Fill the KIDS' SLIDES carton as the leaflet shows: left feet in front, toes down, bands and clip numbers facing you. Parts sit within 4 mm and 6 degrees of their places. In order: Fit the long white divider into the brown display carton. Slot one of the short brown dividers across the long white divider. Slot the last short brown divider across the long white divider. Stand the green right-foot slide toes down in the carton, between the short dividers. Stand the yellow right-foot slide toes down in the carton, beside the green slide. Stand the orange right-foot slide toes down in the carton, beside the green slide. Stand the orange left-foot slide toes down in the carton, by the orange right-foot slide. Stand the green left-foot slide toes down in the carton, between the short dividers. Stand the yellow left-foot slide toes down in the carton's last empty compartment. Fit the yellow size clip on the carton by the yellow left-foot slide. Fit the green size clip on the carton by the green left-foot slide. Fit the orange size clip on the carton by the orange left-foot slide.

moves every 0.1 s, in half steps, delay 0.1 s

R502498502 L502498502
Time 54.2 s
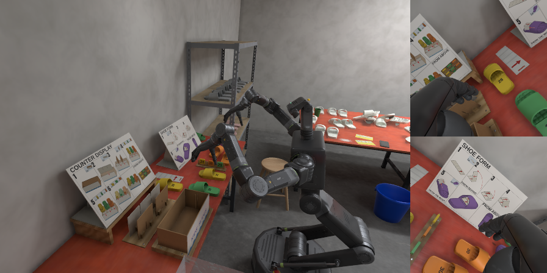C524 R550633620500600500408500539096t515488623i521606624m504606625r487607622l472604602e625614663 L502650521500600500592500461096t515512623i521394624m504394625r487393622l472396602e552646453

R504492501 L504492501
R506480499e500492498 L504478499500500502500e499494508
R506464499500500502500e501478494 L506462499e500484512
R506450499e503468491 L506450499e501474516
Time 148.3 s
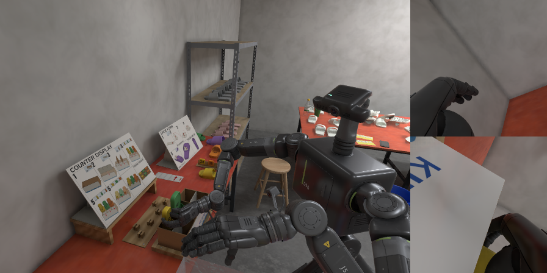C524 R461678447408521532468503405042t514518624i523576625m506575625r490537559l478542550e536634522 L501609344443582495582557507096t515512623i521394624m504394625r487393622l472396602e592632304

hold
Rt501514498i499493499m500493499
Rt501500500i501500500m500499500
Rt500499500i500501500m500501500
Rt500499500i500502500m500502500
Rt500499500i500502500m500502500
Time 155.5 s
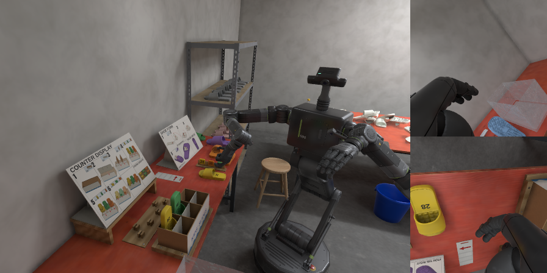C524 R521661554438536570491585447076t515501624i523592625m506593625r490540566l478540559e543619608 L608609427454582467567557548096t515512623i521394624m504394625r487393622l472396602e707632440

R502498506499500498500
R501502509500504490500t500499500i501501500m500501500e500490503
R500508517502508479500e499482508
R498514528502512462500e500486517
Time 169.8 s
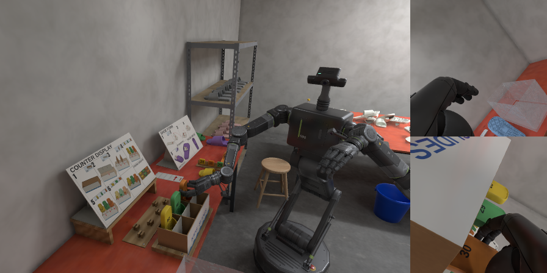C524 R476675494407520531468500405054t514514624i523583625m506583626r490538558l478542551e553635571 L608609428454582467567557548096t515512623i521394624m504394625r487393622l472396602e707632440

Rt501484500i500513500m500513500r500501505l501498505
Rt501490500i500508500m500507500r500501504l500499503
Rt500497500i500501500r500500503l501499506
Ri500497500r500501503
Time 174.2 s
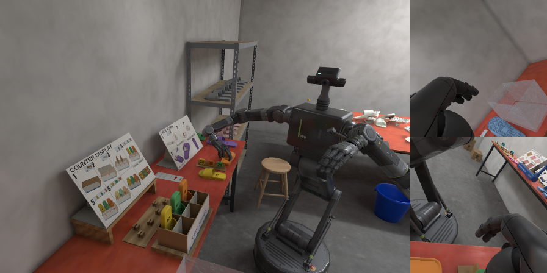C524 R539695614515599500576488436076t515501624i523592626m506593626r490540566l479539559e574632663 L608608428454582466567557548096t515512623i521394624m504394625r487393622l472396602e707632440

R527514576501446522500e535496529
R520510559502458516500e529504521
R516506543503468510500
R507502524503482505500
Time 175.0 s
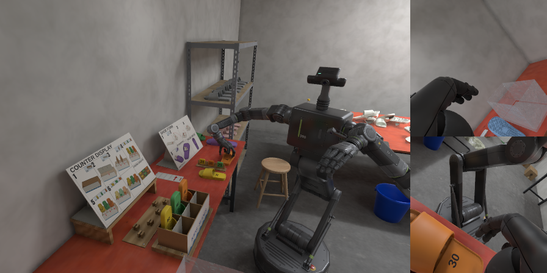C524 R543697628501600503594500466076t515501624i523592626m506593626r490540566l479539559e581632668 L608608428454582466567557548096t515512623i521394624m504394625r487393622l472396602e707632440

R502498499500500500500
R501500494
hold
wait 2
R502514499
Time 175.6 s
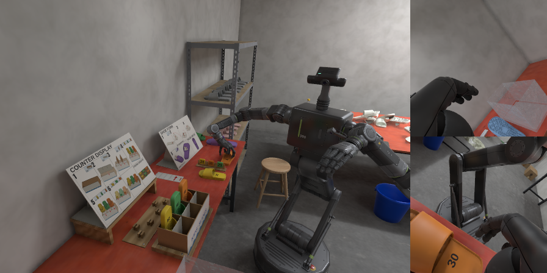C524 R543698628501600503594500466076t515501624i523592626m506593626r490540566l479539559e580632668 L608608428454582466567557548096t515512623i521394624m504394625r487393622l472396602e707632440

R502532499
R500546497
R500548497
R500542497
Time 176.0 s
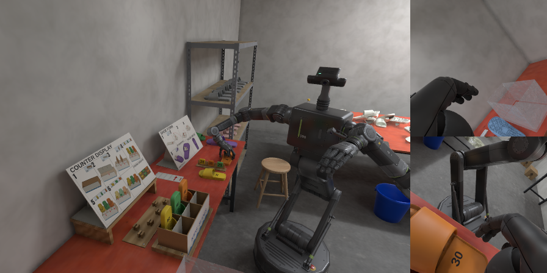C524 R543705628502600503594500466076t515501624i523592626m506593626r490540566l479539559e579633666 L608608428454582466567557548096t515512623i521394624m504394625r487393622l472396602e707632440

R500530497e495506493
R502516499
R502504499
hold
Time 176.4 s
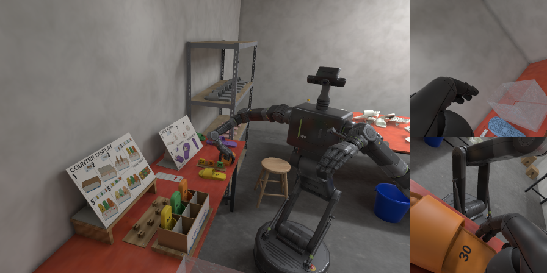C524 R543710627501600503594500466076t515501624i523592626m506593626r490540566l479539559e578634665 L608608428454582466567557548096t515512623i521394624m504394625r487393622l472396602e707632440

hold
Rt500505500i500496500m500495500
hold
Ri500496500
Rt500505500i500496500m500495500
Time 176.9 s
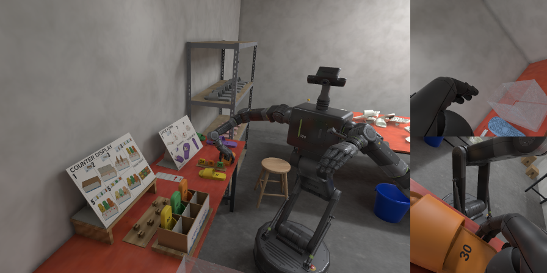C524 R543710627501600503594500466068t515505624i523588625m506588626r490540566l479539559e578634665 L608608428454582466567557548096t515512623i521394624m504394625r487393622l472396602e707632440

Ri500495500m500495500
Rt500499500i500501500m500495500
Rt500506500i500498500m500498499r500501500
Rt501518499i500493500m500494498r500501498l500500498
Rt502530496i499486499m500489497r500500497
Rt502530496i499486499m500486498r500500497l501500497
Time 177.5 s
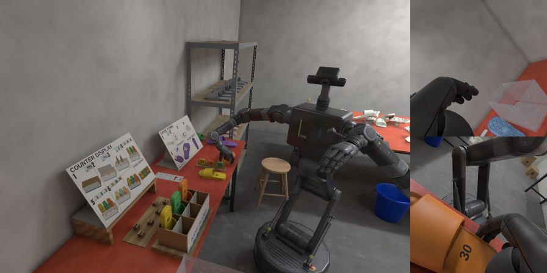C524 R543710627501600503594500466063t515508624i524586625m506586625r490540565l479539559e578634665 L608608428454582466567557548096t515512623i521394624m504394625r487393622l472396602e707632440

R500492497t502530495i499483498m500484497r500500497
R500480497t502529495i499483498m499483497r500500497l501501498
R498466494497502500500r500500497l500500498
R494456485493504500500i499485499r500500497l500500498
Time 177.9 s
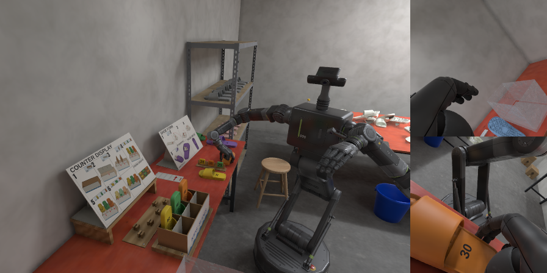C524 R543708627501600503594500466054t515513624i524582625m506582625r490540561l479540556e578633666 L608608428454582466567557548096t515512623i521394624m504394625r487393622l472396602e707632440

R488450466487508502500
R482448447480512502500m500488498r500501497l500501498
R475448430475516503500
R467452415471520504500e486508488
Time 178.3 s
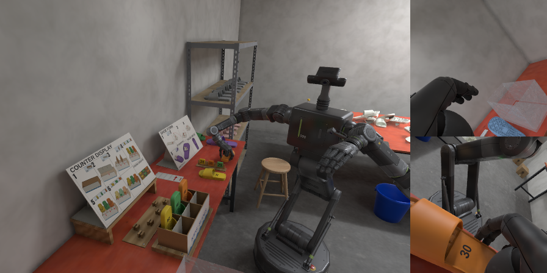C524 R540698619500600492592497460049t515516624i523580625m506579624r491541558l479540553e578633666 L608608428454582466567557548096t515512623i521394624m504394625r487393622l472396602e707632440

R464456408469522505500t501524495r499501499l500501498e484510484
R462456405470522506500t501528493i499485497m500486497r499501499e482514481
R463458403475520506500i499483497m500484497e482516478
R464458401479520508500e479518473
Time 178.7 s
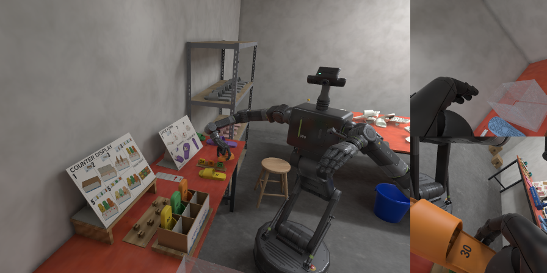C524 R532689600494596472585491448046t515517624i523579625m506578625r490542557l478541551e575636662 L608608428454582466567557548096t515512623i521394624m504394625r487393622l472396602e707632440

R462458402483520510500r500502499e476516470
R462458402486520512500
R462456402492518513500
R462456402496518515500t503528493i499486498
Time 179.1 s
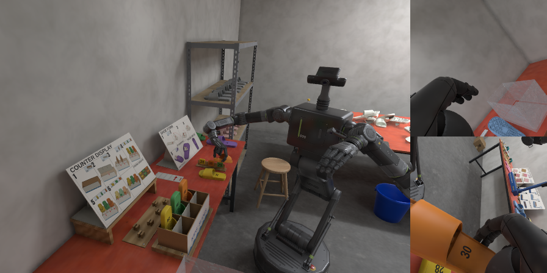C524 R524681579483592463578490438044t514517624i524577625m507577625r490543556l478542551e569639655 L608608428454582466567557548096t515512623i521394624m504394625r487393622l472396602e707632440

R461454400498520518500
R463456399501522519500
R463454399503524522500
R463454399505526524500
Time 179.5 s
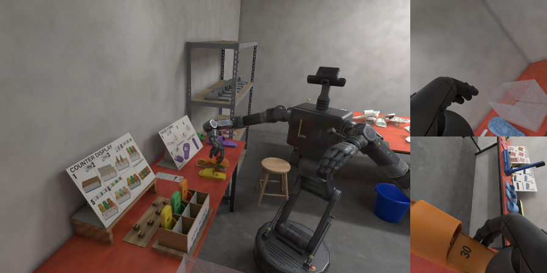C524 R515672559468589467569499428044t515517624i524577625m507576625r490543556l478542551e561643643 L608609428454582466567557548096t515512623i521394624m504394625r487393622l472396602e707632440

R463454403505530524500
R464454401506532525500
R465454402507534527500
R466454404505536528500
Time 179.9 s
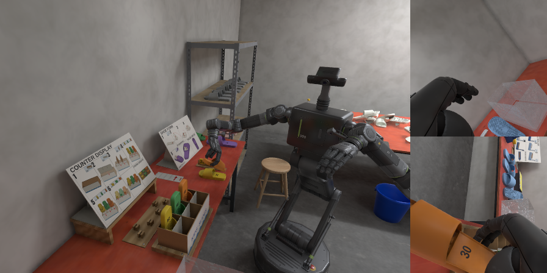C524 R506663539448583480552512415044t515517624i524577625m507576625r490543556l478542551e554644626 L608609428454582466567557548096t515512623i521394624m504394625r487393622l472396602e707632440

R470456409502538530500
R474458411500538532500
R477462416499538533500
R479464422497538534500
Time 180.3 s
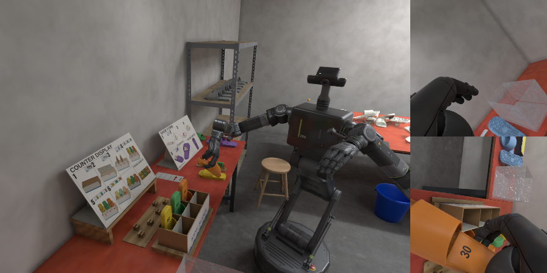C524 R499654521429571498525522406044t515517624i524577625m507576625r490543556l478542551e550644607 L608609428454582466567557548096t515512623i521394624m504394625r487393622l472396602e707632440

R482468427494538536500
R485470430492536537500
R489474432492532540500
R492478437491528543500
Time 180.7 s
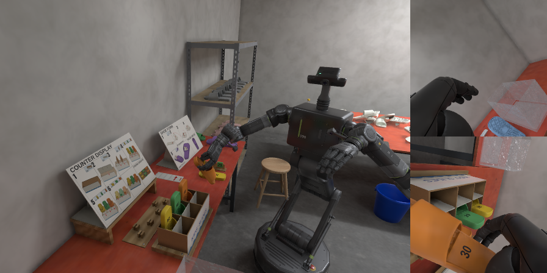C524 R495647507416552515494520402044t515517624i524577625m507576625r490543556l478542551e552645589 L608609428454582467567557548096t515512623i521394624m504394625r487393622l472396602e707632440

R494484440492524547500
R497488443493520549500
R500492448495514548500
R502498457496510542500
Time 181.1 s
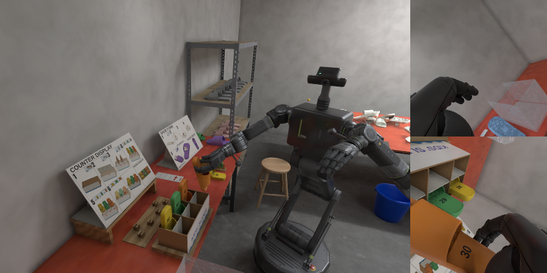C524 R493643494407524528474509404044t515517624i524577625m507576625r490543556l478542551e557647576 L608609428454582467567557548096t515512623i521394624m504394625r487393622l472396602e707632440

R502502472499506533500
R502504482499502523500
R501502492499500513500
hold
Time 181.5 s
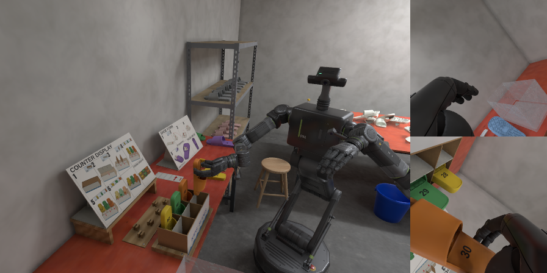C524 R493642488405505531469502405044t515517624i524577625m507576625r490543556l478542551e559649572 L608609427454582467567557548096t515512623i521394624m504394625r487393622l472396602e707632440

hold
hold
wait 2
R500498507
R499498508
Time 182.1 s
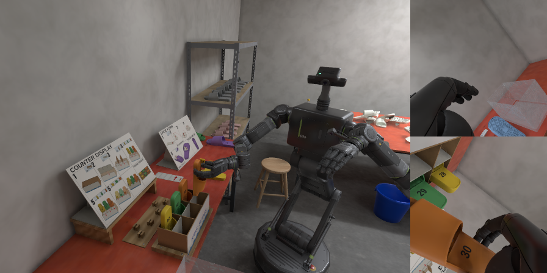C524 R493643488405504531469501405044t515517624i524577625m507576625r490543556l478542551e559649572 L608609427454582467567557548096t515512623i521394624m504394625r487393622l472396602e707632440

hold
hold
Rt504528493i498486497m499487497r500498501
Rr500497501
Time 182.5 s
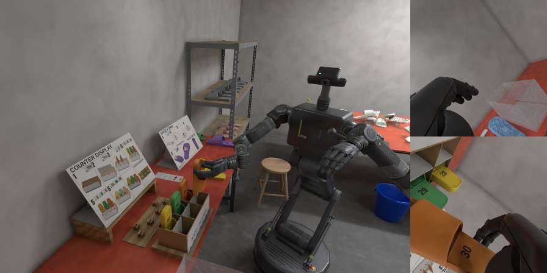C524 R493643489405504531469501405044t515517624i524577625m507576625r490543556l478542551e559649573 L608609427454582467567557548096t515512623i521394624m504394625r487393622l472396602e707632440

hold
Rt502528493r500497501
Rm500488497r500497502
Rt501528493
hold
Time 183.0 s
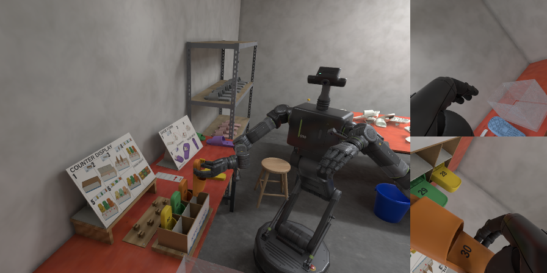C524 R493643489405504531469501405044t516517624i523577625m506576625r490538558l478542551e559649573 L608609427454582467567557548096t515512623i521394624m504394625r487393622l472396602e707632440

hold
hold
hold
R501508504
R501520504
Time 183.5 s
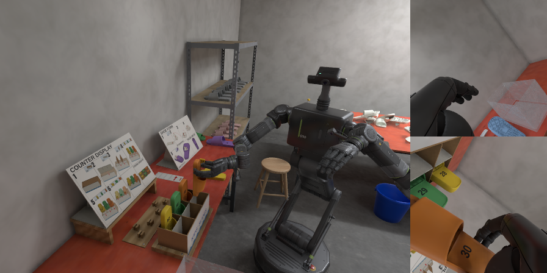C524 R493643489405504531469501405044t516517624i523577625m506576625r490538559l478542551e559649573 L608609427454582467567557548096t515512623i521394624m504394625r487393622l472396602e707632440

R500538503500498503500
R500548503
R500562503
R500568503
